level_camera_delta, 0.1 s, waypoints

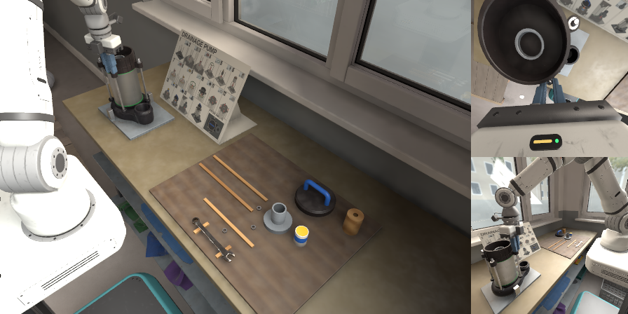R -439 571 1068, 0 100 1, 93 1 -38, 12. Base. Camera 809, 0 68 73, 100 1 0

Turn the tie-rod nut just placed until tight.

R500499501500508500505 B500500500
